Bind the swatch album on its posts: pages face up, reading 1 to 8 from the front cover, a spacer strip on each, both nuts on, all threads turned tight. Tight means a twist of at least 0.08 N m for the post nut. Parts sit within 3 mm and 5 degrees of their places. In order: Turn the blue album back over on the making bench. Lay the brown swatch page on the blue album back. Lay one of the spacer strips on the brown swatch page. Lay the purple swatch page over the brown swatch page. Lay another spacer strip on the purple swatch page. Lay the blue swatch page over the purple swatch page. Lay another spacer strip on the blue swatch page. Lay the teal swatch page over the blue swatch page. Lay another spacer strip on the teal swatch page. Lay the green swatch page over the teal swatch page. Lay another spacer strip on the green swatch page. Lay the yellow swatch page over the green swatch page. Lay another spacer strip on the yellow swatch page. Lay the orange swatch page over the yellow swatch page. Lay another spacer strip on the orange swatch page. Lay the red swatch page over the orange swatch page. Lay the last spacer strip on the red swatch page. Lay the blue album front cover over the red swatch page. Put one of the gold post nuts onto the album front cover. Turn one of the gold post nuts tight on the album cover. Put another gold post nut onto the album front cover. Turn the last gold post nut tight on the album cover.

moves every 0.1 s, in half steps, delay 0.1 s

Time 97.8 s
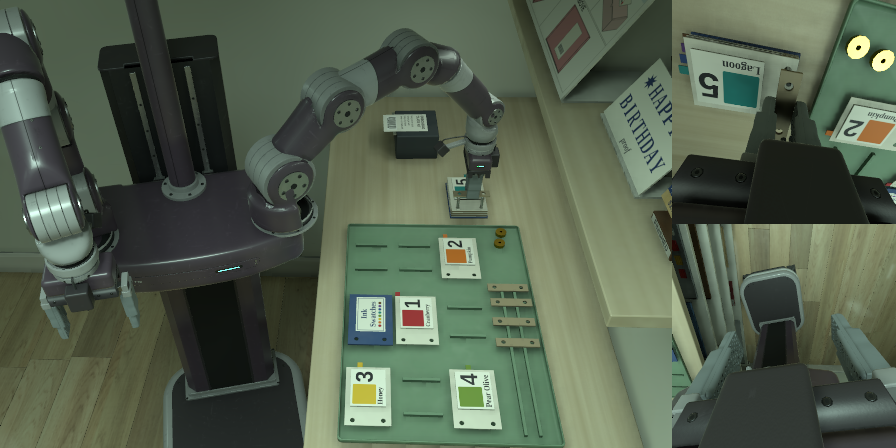C543 R405706414499600500402499481094e380617469 L573765554500600500497500400019e529661527

L497518499
L497522499
L499524498
L500524500
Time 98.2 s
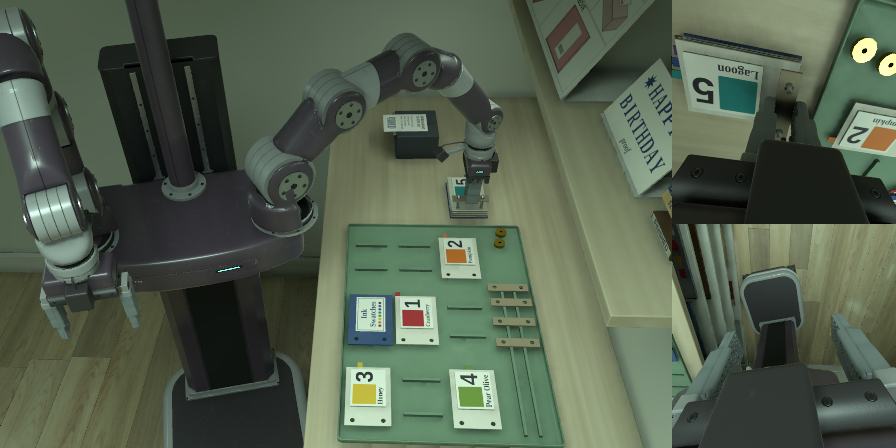C543 R405706414499600500402499481094e380617469 L573769553499600500497500400019e531664528

L499526498
L499518498
L497510499
hold
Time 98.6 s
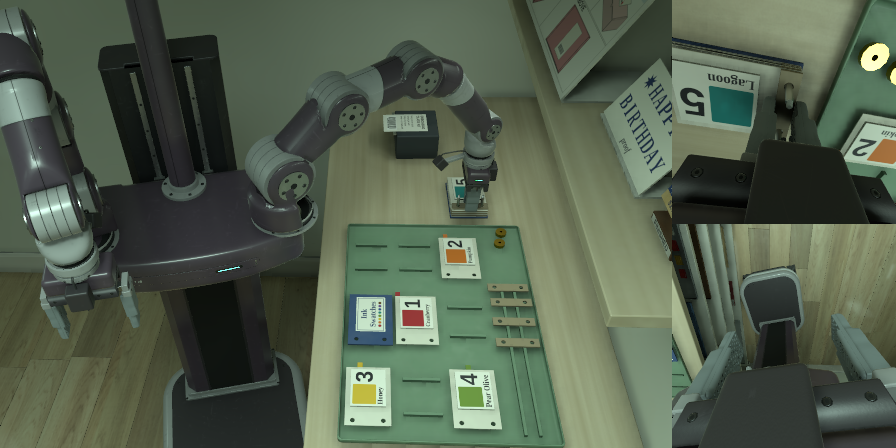C543 R405706414499600500402499481094e380617469 L573774553500600500497500400019e532667528

hold
hold
L499500498500500500509
hold
hold
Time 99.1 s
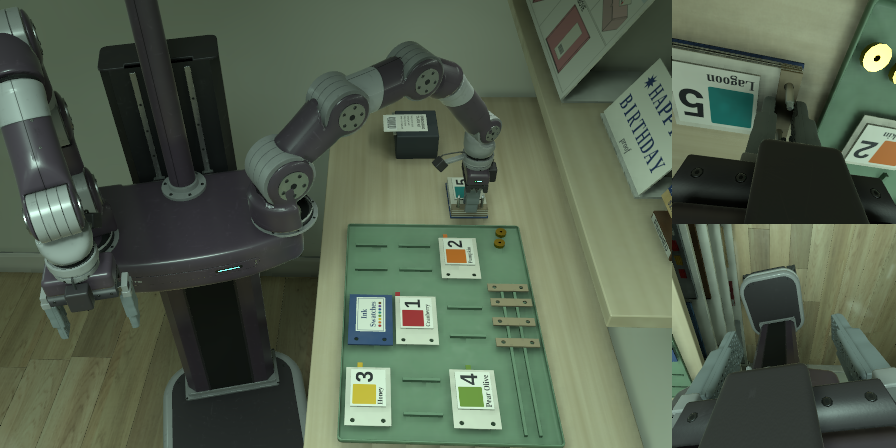C543 R405706414499600500402499481094e380617469 L573775553500600500497500400028e532668528

hold
L497494499
L497484499
L499470498
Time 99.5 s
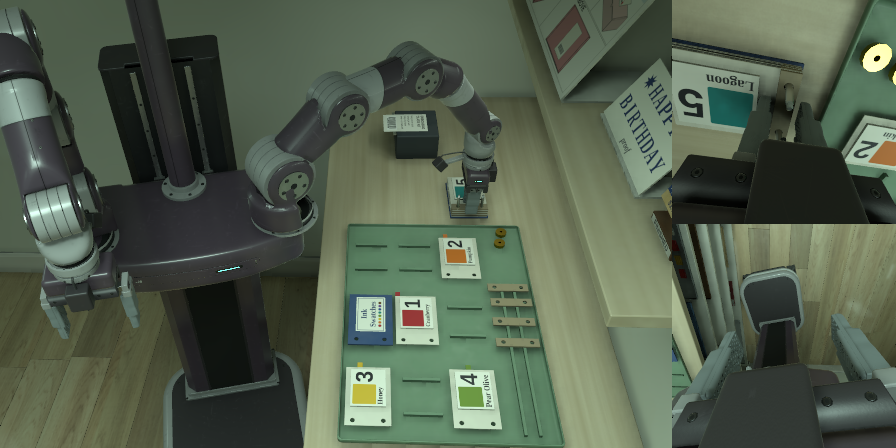C543 R405706414499600500402499481094e380617469 L573774554500600500497500400028e532667528

L499450498
L498434492500498500500
L494448469500490500500
L492472445500482500500
